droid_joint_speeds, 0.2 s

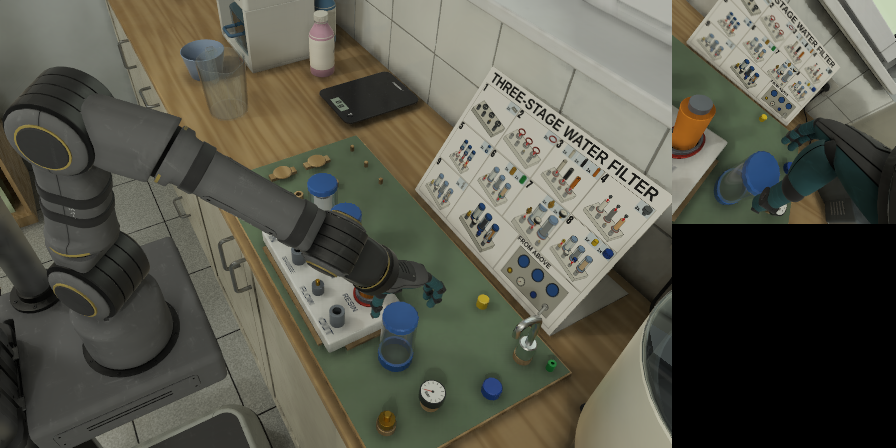R joints 48 4 12 120 36 27 -54, 432 -199 162, 1 1 -100, 98 -18 1, 70, tips 12 -2 105, 18 81 105, 3 81 105. Torso joints 572. Base. Camera 133 -571 822, 32 61 -72, 89 -46 -1

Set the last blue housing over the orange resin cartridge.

[0.01, 0.03, 0.00, 0.01, 0.03, -0.02, -0.05, 0.12, 0.000, 0.000, 0.000, 0.000, 0.000, 0.000, 0.000, 0.000, 0.000, 0.000, 0.000, 0.000, 0.00]
